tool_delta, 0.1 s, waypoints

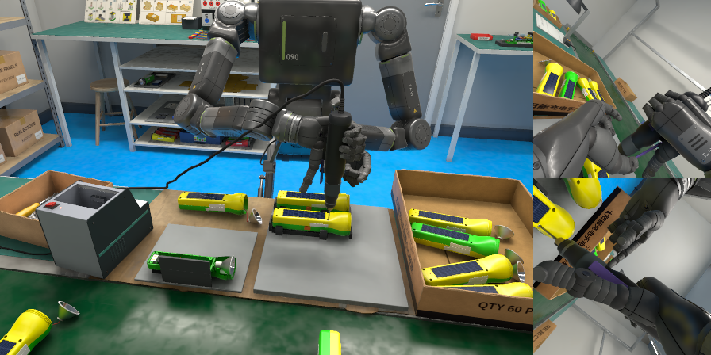R 181 340 662, 54 6 -84, 83 11 54, 19, tips 122 0 30, 20 36 83, 5 31 82, -14 34 81, -26 33 82. L 168 414 745, -50 5 -86, -86 -1 50, 47, tips 15 -5 124, 15 -90 126, 7 -44 74, -10 -40 66, -21 -39 59. Camera 1322, 0 50 87, 100 -1 0

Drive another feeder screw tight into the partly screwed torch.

R510501501500501500496t500502505i500498493m500498495r499502495l498498495 L497507538504500499493t500495500i500504500m500500499l500500500
